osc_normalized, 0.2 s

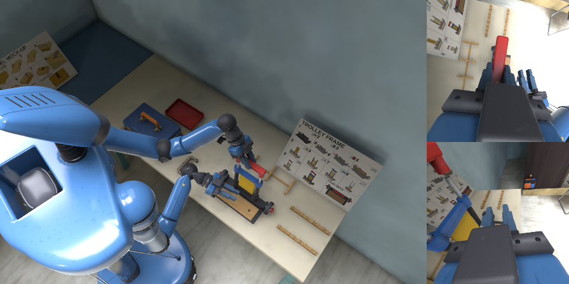R 458 -276 226, 43 -87 -26, -90 -44 0, 22. L 568 -241 341, 12 -56 -82, -98 -21 0, 25. Base. Camera 40 -655 1593, 33 41 -85, 77 -64 -1

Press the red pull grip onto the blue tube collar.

[0.000, 0.000, 0.000, 0.000, 0.000, 0.000, 0.52, 0.000, 0.005, -0.022, 0.000, 0.000, 0.000, 1.00, 0.000, 0.000, 0.000]
